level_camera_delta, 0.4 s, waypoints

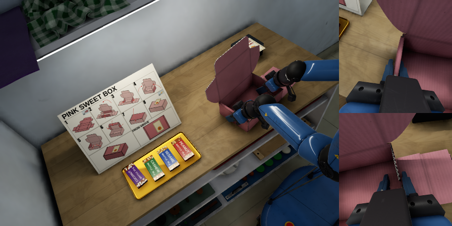R 256 904 779, -37 82 43, 77 1 64, 36. L 93 895 634, -45 79 41, 72 6 69, 16. Base. Camera 927, -15 78 61, 98 19 0

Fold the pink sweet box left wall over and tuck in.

R499502501500500500500 L498513500500498502515
